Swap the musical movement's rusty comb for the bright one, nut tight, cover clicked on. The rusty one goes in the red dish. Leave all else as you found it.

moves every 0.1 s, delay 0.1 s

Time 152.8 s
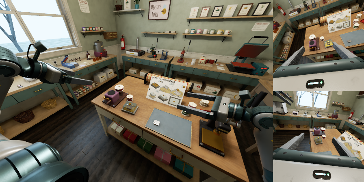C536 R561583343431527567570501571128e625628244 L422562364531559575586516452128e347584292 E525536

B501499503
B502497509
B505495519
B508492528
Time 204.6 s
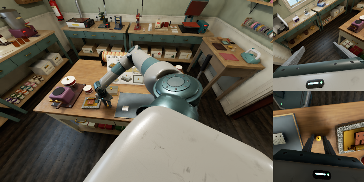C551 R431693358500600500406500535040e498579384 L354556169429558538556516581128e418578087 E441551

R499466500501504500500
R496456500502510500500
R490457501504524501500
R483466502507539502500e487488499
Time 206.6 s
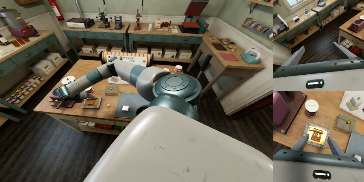C551 R394668361500589546598491518084e468588367 L354556169429559538556516581128e419578087 E441551

R499509500
R501505500
hold
hold
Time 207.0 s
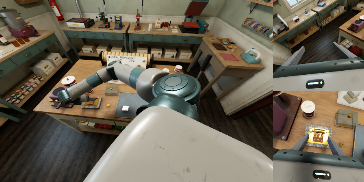C551 R392672361499587549600500502084e467592365 L354556169429558538556516581128e419578087 E441551

hold
R502507501500500500486e497499498
R502514501e497503496
R501519501e498508494
R501519500e498510493
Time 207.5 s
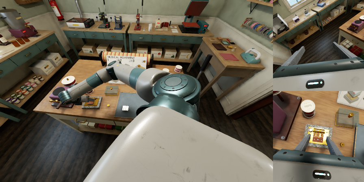C551 R392674361499587549600500502070e466592364 L354556169429558538556516581128e419578087 E441551

R501515500
R501512500
hold
hold
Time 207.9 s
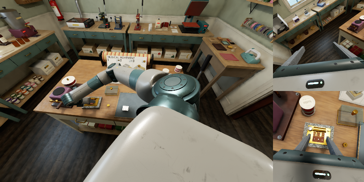C551 R392680361499587549600500502070e466595363 L354556169429559538556516581128e419578087 E441551

hold
R502499501500500500471
hold
hold
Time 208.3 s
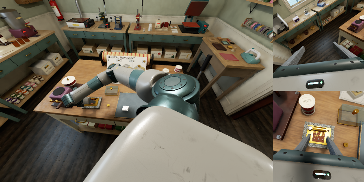C551 R392681361499587549600500502070e466596362 L354556169429558538556516581128e419578087 E441551

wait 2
R501495500
R501490500
R501486500
R501484500
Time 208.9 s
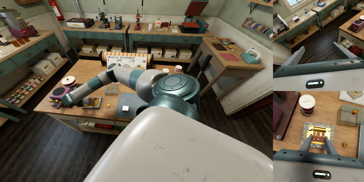C551 R392680361499587549600500502053e466595363 L354556169429559538556516581128e419578087 E441551

R501482500
R501480500
R502481500
R502484500
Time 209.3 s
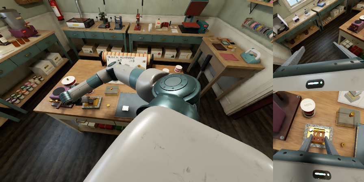C551 R392675361499587549600500502053e466593364 L354556169429558538556516581128e419578087 E441551

hold
hold
hold
hold
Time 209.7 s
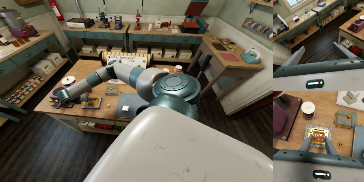C551 R392671361499587549600500502053e467591365 L354556169429558538556516581128e419578087 E441551

R512498505500501501500
R524497510499503501500
R541497517498505501500
R552496521497507501500
R561496525497509501500
